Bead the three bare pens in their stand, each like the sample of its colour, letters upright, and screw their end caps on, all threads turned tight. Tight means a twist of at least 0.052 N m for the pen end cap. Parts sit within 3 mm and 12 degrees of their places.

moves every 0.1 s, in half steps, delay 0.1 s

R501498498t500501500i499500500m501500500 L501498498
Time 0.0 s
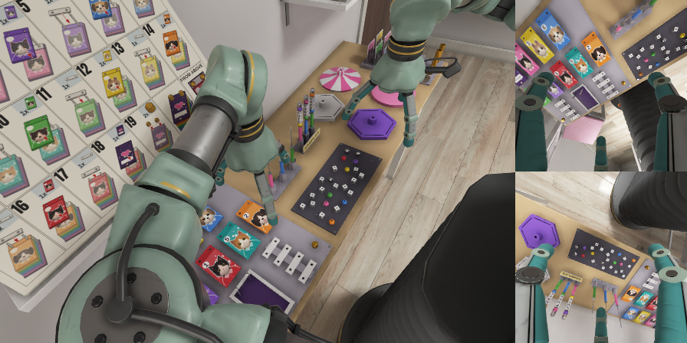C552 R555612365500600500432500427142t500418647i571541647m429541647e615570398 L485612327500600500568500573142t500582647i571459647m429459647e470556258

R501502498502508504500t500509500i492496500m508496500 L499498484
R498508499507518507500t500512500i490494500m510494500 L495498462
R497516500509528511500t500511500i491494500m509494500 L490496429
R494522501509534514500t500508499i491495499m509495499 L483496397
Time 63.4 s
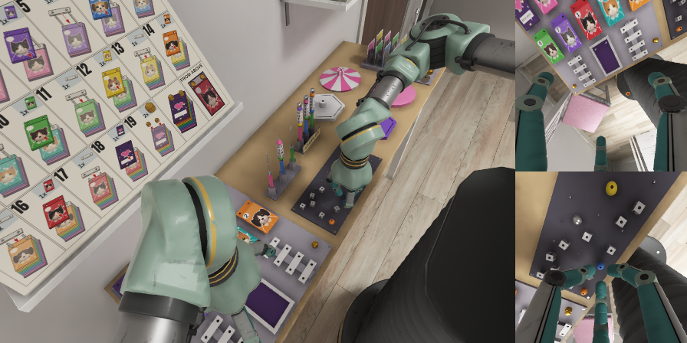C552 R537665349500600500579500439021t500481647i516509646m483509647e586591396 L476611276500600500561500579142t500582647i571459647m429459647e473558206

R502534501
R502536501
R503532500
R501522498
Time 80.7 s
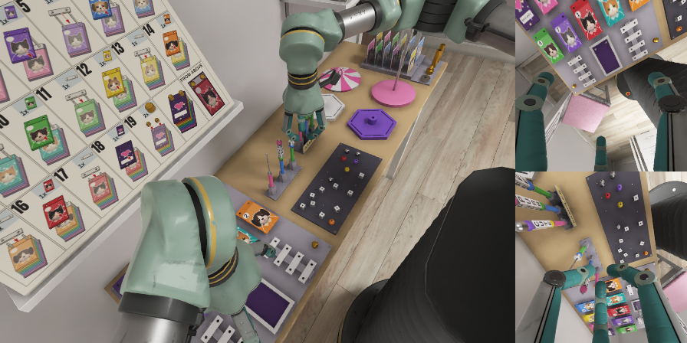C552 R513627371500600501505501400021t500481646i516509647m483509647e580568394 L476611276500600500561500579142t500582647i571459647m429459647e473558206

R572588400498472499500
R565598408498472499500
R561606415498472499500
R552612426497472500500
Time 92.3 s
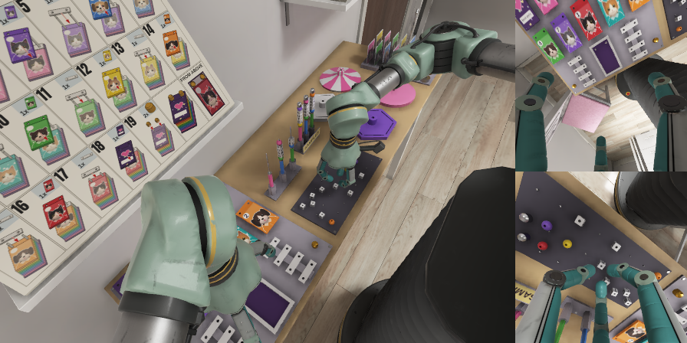C552 R533663363501600500446500416021t500481646i516509647m484509647e594597398 L476611276500600500561500579142t500582647i571459647m429459647e473558206

hold
hold
hold
R501510498
R501522498
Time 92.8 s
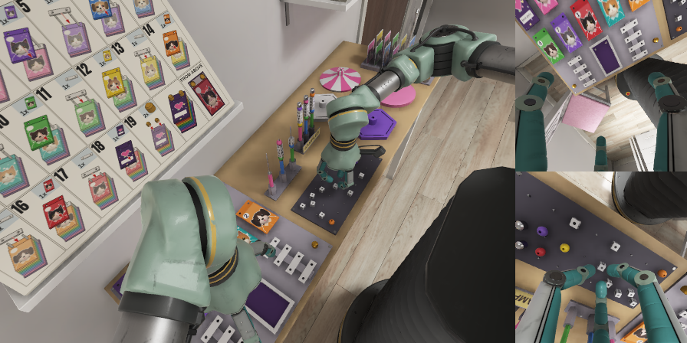C552 R533665363500600501439501421021t500481646i516509647m484509647e594598398 L476611276500600500561500579142t500582647i571459647m429459647e473558206

R501532498
R501534498499500502500
R501530498
R503524500
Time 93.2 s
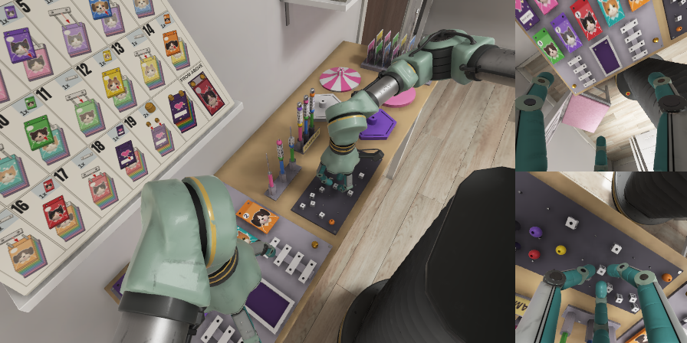C552 R533669363500600500439500421021t500481646i516509647m484509647e594600397 L476611276500600500561500579142t500582647i571459647m429459647e473558206

R502514501500500500500
R503506500
hold
hold
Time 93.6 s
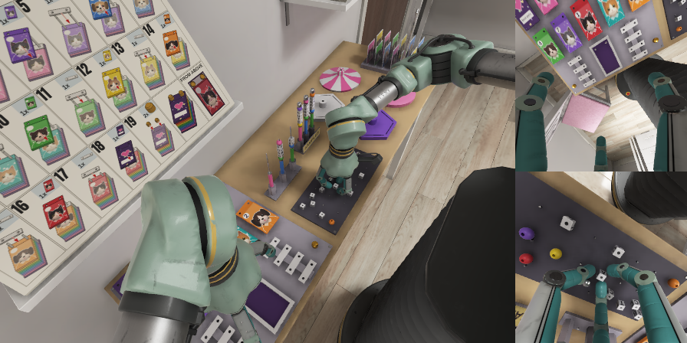C552 R533672363500600500439500421021t500481646i516509646m484509646e594602396 L476611276500600500561500579142t500582647i571459647m429459647e473558206

Rt500505500i496498500m504498500
hold
Ri496498500m504498500
Rt500505500i496498500m504498500
Ri500501500m499500500
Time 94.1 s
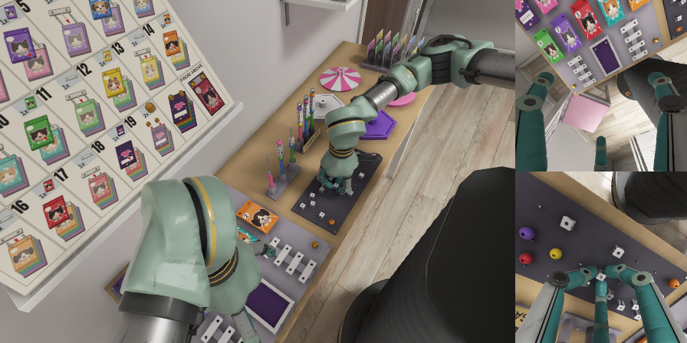C552 R533672363500600500439500421013t500486646i513507647m487508647e594602396 L476611276500600500561500579142t500582647i571459647m429459647e473558206

Rt500501499i498499499m502499499
Rt500503498i494497497m506497497
Rt500504498i492495496m509495496
R501488498t500504498m508496496
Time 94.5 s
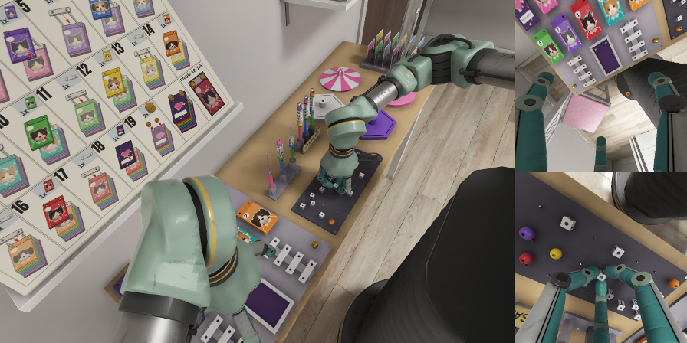C552 R533672363500600500439500421011t500488646i512507646m487507647e594602396 L476611276500600500561500579142t500582647i571459647m429459647e473558206

R500468500
R496438505i493497497
R488408511
R474384520
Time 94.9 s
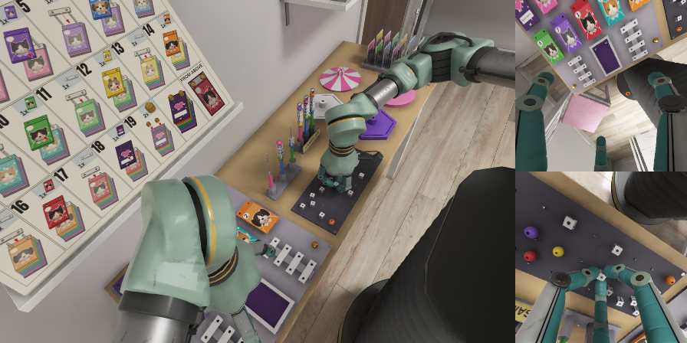C552 R533669363500600500439500421010t500488646i512506646m488506646e594600397 L476612276500600500561500579142t500582647i571459647m429459647e473558206

R462374528
R450370536
R440374543
R432378550
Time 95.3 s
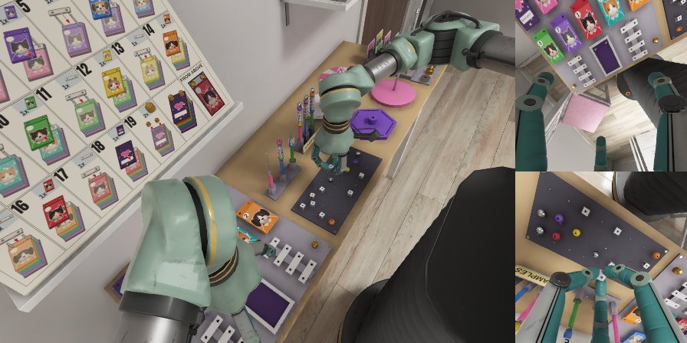C552 R528651367500600500439500421010t500488646i512506646m488506646e591589398 L476611276500600500561500579142t500582647i571459647m429459647e473558206

R427384553
R423394557i492498496m507498497
R419406559
R424426556
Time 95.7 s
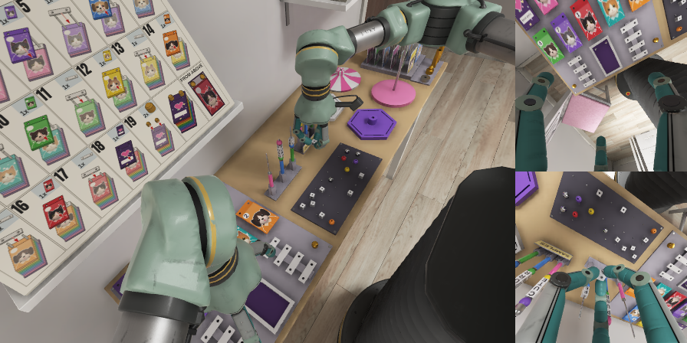C552 R517633375500600500439500421010t500488646i512506646m488506646e584576396 L476611276500600500561500579142t500582647i571459647m429459647e473558206

R434448548
R453470536502498501500
hold
hold
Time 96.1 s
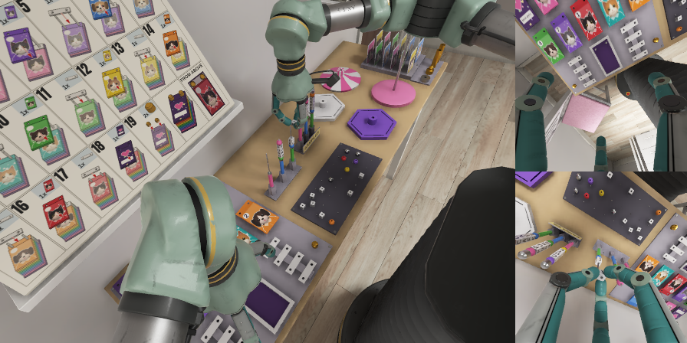C552 R506624383501600500439500421010t500488646i512506646m488506646e576569391 L476612276500600500561500579142t500582647i571459647m429459647e473558206

hold
R502496501
hold
hold
hold
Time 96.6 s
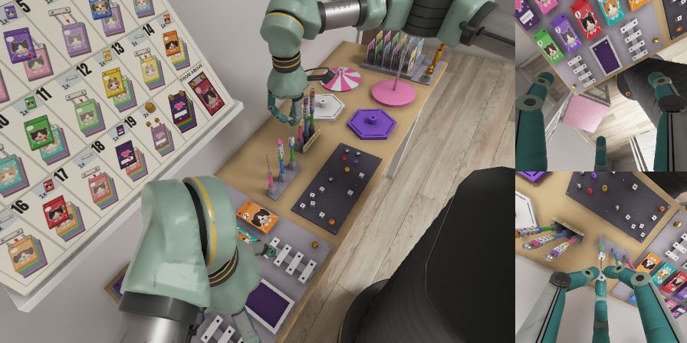C552 R504623385500600500439500420010t500488646i512506646m488506646e575568390 L476611276500600500561500579142t500582647i571459647m429459647e473558206

R503510500
R506522500500502500500
R506528500
R504530501
R503534500t500503499m508498497
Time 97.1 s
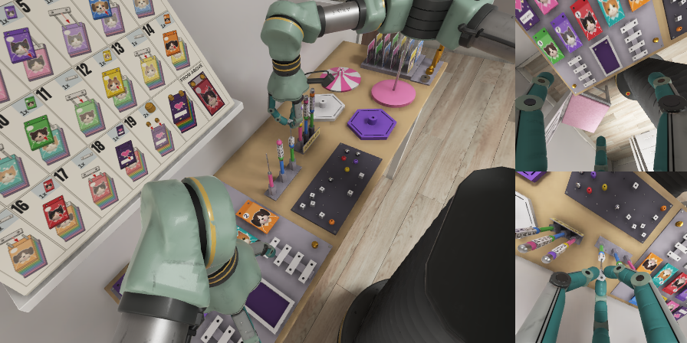C552 R504626385500600500439500421010t500488646i512506646m488506646e575570390 L476611276500600500561500579142t500582647i571459647m429459647e473558206

R503540500
R503544500
R503546500
R503538500
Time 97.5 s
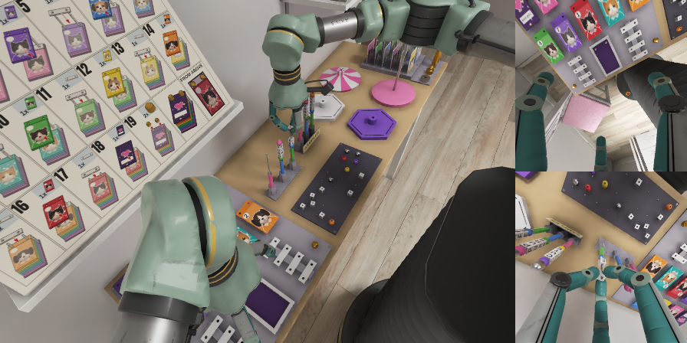C552 R504632385500600500439501421010t500488646i512506646m488507647e575574391 L476611276500600500561500579142t500582647i571459647m429459647e473558206

R504528498
R504516498
hold
hold
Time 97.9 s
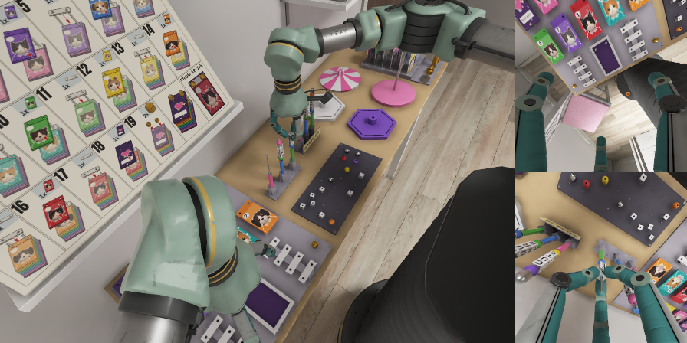C552 R504637385500600500439500421010t500488646i512506646m488507647e575577391 L476611276500600500561500579142t500582647i571459647m429459647e473558206

hold
Rt500502499i492498497m509498496
hold
Ri494499498m507498497
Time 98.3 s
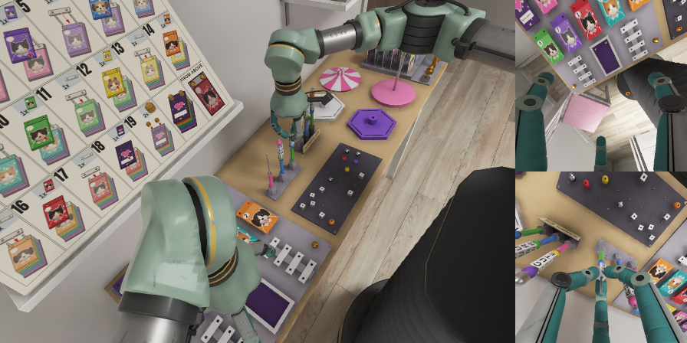C552 R504638385500600500439500421010t500488646i512507646m488507647e575577391 L476611276500600500561500579142t500582647i571459647m429459647e473558206

Rt500501500i498499499m502499499
Rt500499500i500500499m499500500
Rt500498500i502501500m498501500
Rt500496500i503502500m497502500
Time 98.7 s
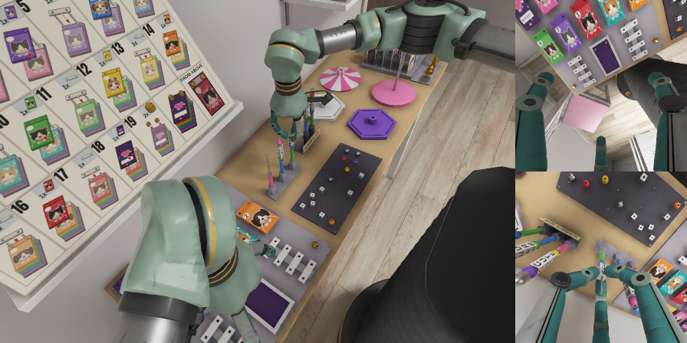C552 R504638385500600500439500421012t500487646i513507646m487507647e575577391 L476611276500600500561500579142t500582647i571459647m429459647e473558206

Rt500496500i503502500m497502500
Rt500496500
Ri501501500
R503494500t500498500
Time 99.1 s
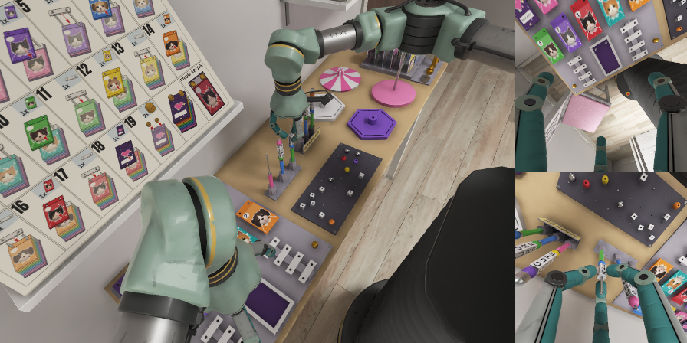C552 R504638385500600500439500421020t500483646i516509646m484509647e575577391 L476611276500600500561500579142t500582647i571459647m429459647e473558206

R503478500
R503456500
R507432492500502500500
R510418480500506500500
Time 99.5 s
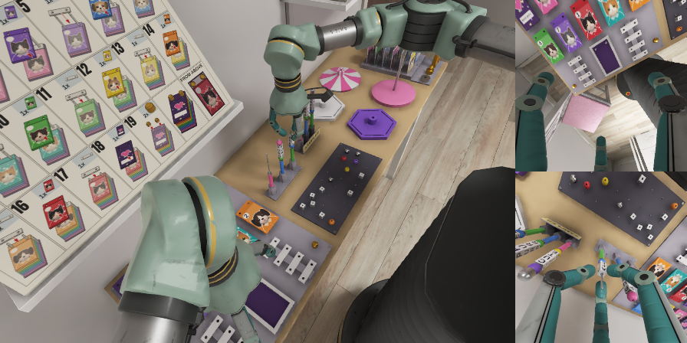C552 R504636385500600500439500421021t500481646i516509646m484509647e575576391 L476612276500600500561500579142t500582647i571459647m429459647e473558206

R520436451499510502500
R528466423499512502500
R535514403500514500500
R537550394500514500500
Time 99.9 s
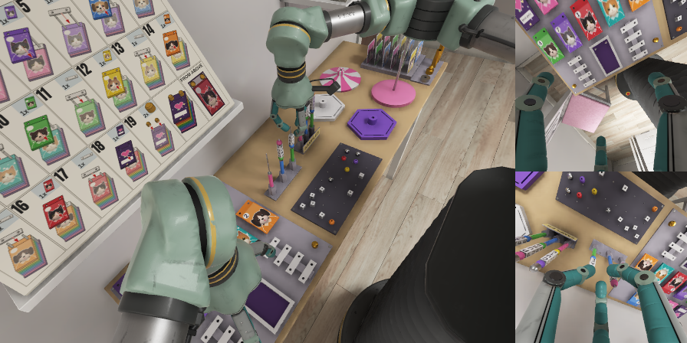C552 R507626377500600500435500424021t500481646i516509646m484509647e576570391 L476611276500600500561500579142t500582647i571459647m429459647e473558206

R537580397498514499500
R535596403498514499500
R533608411498514499500
R529616419500516500500
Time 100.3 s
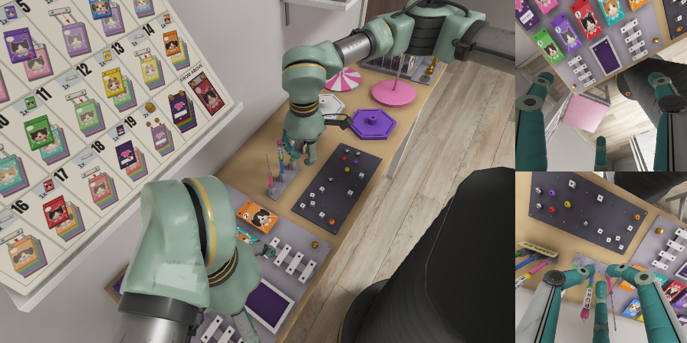C552 R511638361500600500429501429021t500481646i516509646m484509647e575579391 L476612276500600500561500579142t500582647i571459647m429459647e473558206

R524618433499516502500
R519616448499514502500
R515600468499514502500
R510580482500514500500
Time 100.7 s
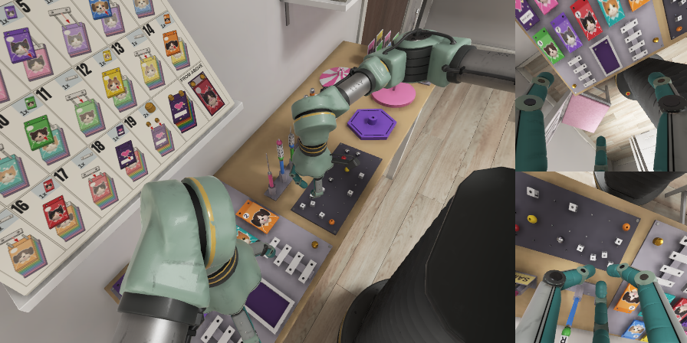C552 R515656351500600500424500435021t500481646i516509646m484509647e574593388 L476612276500600500561500579142t500582647i571459647m429459647e473558206

R505550494
hold
hold
hold
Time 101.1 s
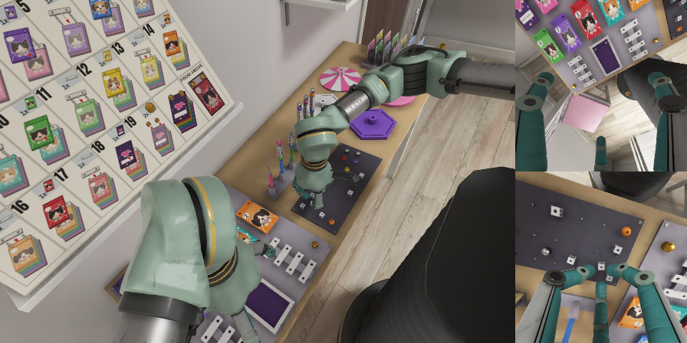C552 R515665350500600500421501439021t500481646i516509646m484509647e575600386 L476611276500600500561500579142t500582647i571459647m429459647e473558206

hold
R503498500
hold
R503504500
R503514500
R502526501
R502534501
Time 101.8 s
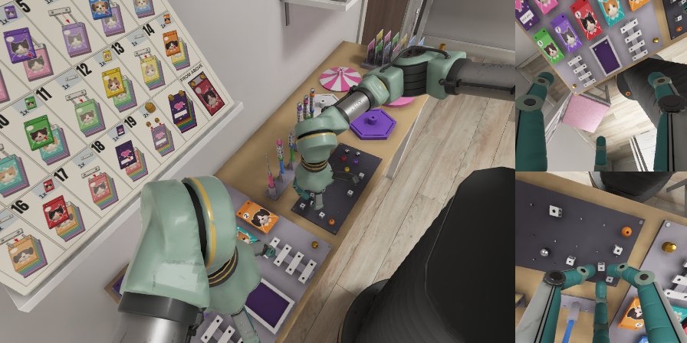C552 R515665350500600500421500439021t500481646i516509646m484509647e575601386 L476611276500600500561500579142t500582647i571459647m429459647e473558206

R503534500
R503528500
R503518500
hold
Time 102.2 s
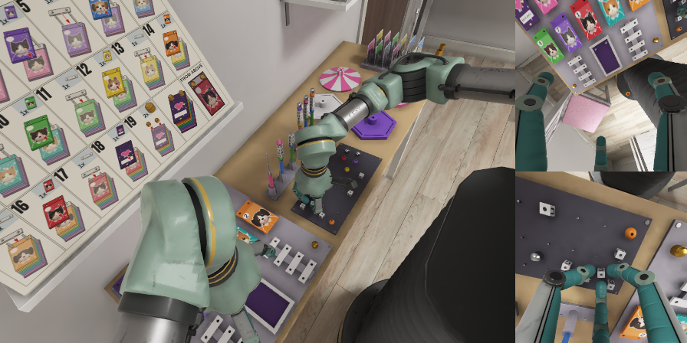C552 R515670350501600500421500439021t500481646i516509646m484509647e575604385 L476612276500600500561500579142t500582647i571459647m429459647e473558206

hold
R503500500
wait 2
Rt500504500i496498500m504498500
hold
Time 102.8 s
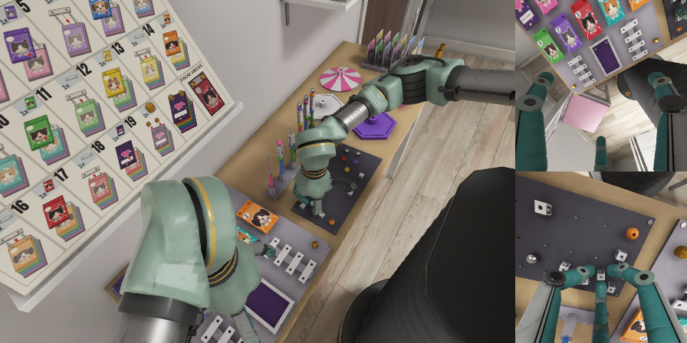C552 R515672350500600500421500439021t500482646i516509646m484509647e575605385 L476611276500600500561500579142t500582647i571459647m429459647e473558206

Rt500504500i496498500m504498500
Rt500504500i496498500m504497500
Rt500502500i498499500m504498500
Rt500501500m501499500
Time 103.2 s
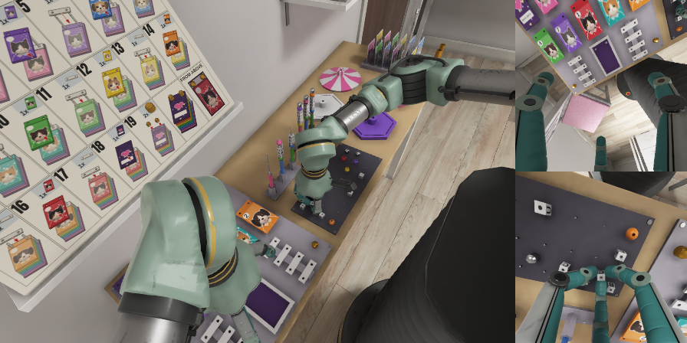C552 R515672349500600500421500439012t500486647i512507647m488507647e575605385 L476611276500600500561500579142t500582647i571459647m429459647e473558206

Rt500504498i495497497m505497497
Rt500506497i492496496m507496496
R503488500500502500500i493496496
R503468500m506497497
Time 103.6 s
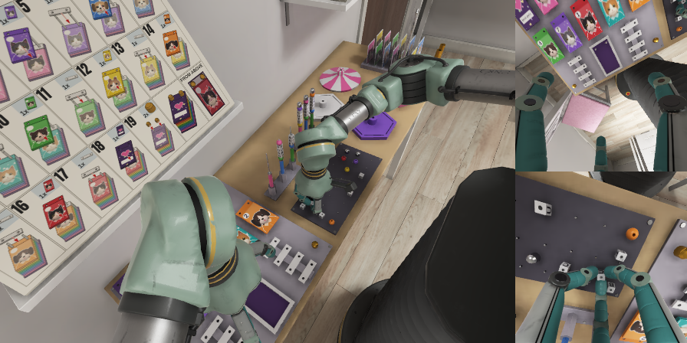C552 R515672350500600500421500439010t500486646i512507646m489506646e575605385 L476612276500600500561500579142t500582647i571459647m429459647e473558206

R500434506500506500500t500504498i495496497m505498497
R498402511500510500500t500503499i496496498m503498498
R496376523500514500500
R491364535500516500500t500503498
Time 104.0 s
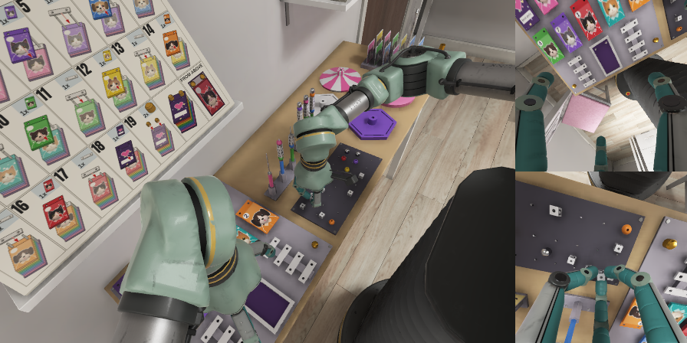C552 R515663351500600500418500442011t500486647i512507646m489506646e575601386 L476612276500600500561500579142t500582647i571459647m429459647e473558206

R488362550500516500500t500504498
R481364564500516500500
R477372578500516500500
R472382592499516502500
